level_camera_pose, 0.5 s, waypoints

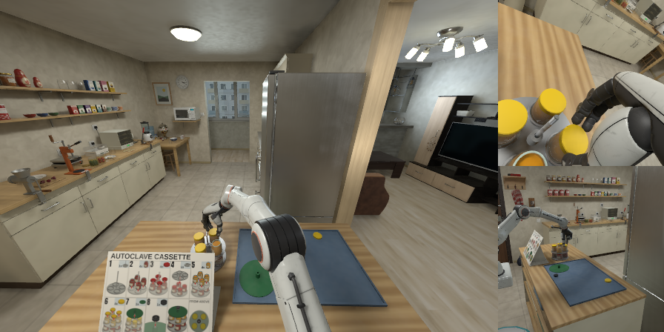R -194 661 716, 0 100 0, -81 0 58, 48, tips 21 31 177, 34 100 178, 9 99 178, -14 59 82, -31 58 75. Base. Camera 819, 0 37 93, 100 0 0
R452665429500600500419500558048t500500500i500500500m500500500r500500500l500500500 B500500500

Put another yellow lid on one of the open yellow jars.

R452666429500600500419500558057t500496500i500505500m500505500r500499503l500499502
